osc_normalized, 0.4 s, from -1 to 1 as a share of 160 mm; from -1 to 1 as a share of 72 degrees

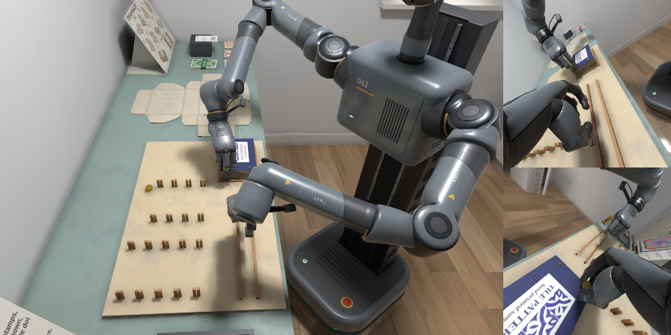R 429 -277 73, -1 0 -100, 39 92 0, 13, tips 16 32 123, 25 62 125, 6 62 124, -13 42 57. L 537 -36 79, -2 0 -100, 36 93 -1, 12, tips 17 -26 107, 26 -67 109, 6 -44 74, -13 -40 67. Base. Camera 924 459 814, -48 -59 -65, -80 60 3

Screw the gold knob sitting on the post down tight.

[-0.001, -0.003, 0.007, 0.000, 0.002, 0.161, 0.60, -0.006, -0.047, 0.008, 0.001, 0.040, 0.005, 0.000, 0.033, 0.004, -0.001, -0.006, 0.004, 0.000, 0.000, 0.000, 0.000, 0.000, 0.000, 0.74, 0.000, 0.000, 0.000, 0.000, 0.000, 0.000, 0.000, 0.000, 0.000, 0.000, 0.000, 0.000, 0.000, 0.000, 0.000]
